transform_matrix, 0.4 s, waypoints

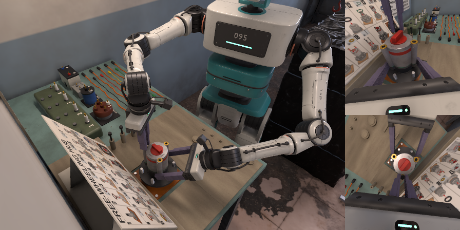R 577 -139 985, 0 0 -100, 96 26 0, 14. L 559 -75 890, 23 -83 -50, -96 -27 0, 95. Base. Camera 964 210 1602, -62 -38 -68, -53 85 1
right matrix: -0.263 0.965 -0.003 0.577 0.965 0.263 0.001 -0.139 0.002 -0.003 -1.000 0.985; gripper: 0.014
left matrix: 0.140 -0.962 0.235 0.559 -0.485 -0.273 -0.831 -0.075 0.863 0.002 -0.504 0.890; gripper: 0.095
base: 0.000 0.000 0.000

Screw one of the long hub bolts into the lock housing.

right matrix: 0.112 0.994 -0.003 0.577 0.994 -0.112 0.000 -0.138 -0.001 -0.003 -1.000 0.986; gripper: 0.029
left matrix: 0.139 -0.961 0.238 0.559 -0.485 -0.275 -0.830 -0.075 0.863 0.000 -0.504 0.890; gripper: 0.086
